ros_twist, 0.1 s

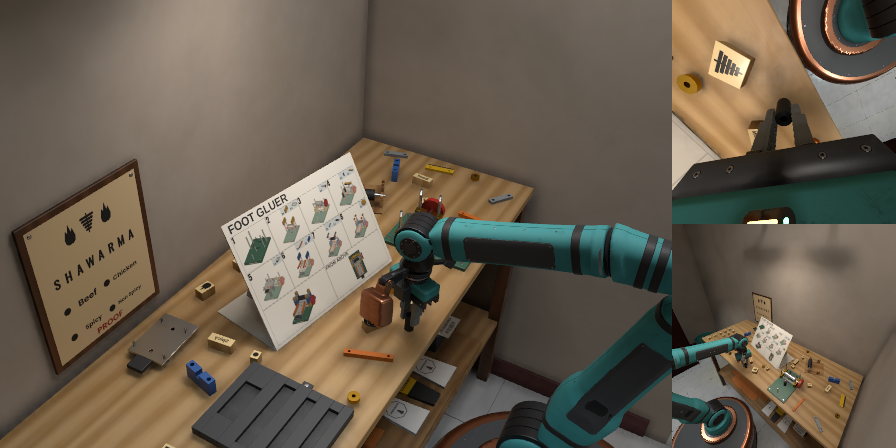R 383 10 45, 1 0 -100, -94 34 -1, 21. Base. Camera -43 1081 1110, 41 -70 -58, -86 -51 2

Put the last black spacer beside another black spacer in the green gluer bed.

twist: {linear: {x: 0.006, y: -0.025, z: 0.135}, angular: {x: 0.00, y: 0.00, z: 0.00}}
gripper: {position: 0.010}
cmd_vel: {linear: {x: 0.000, y: 0.000}, angular: {z: 0.00}}
